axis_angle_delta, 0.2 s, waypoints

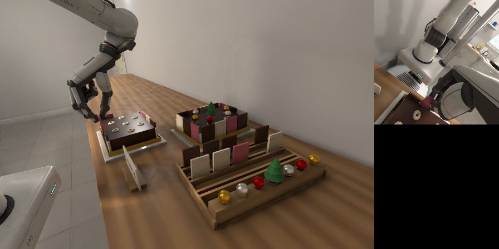R 334 220 925, -2 -1 -100, -98 -21 2, 2, tips 21 54 176, 34 77 178, 9 76 178, -15 61 79, -31 59 72. Camera 438 -406 1121, 27 87 -41, 94 -33 -6

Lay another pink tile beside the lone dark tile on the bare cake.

position: 0.1 0.0 -2.1; rotation: 0.80 -0.60 -0.01 0.4; gripper: 0.0; thumb: 0.1 0.8 -0.2; index: -0.1 -0.4 -0.1; middle: 0.0 -0.4 -0.2; ring: 0.0 0.1 0.0; little: 0.1 -0.1 0.1
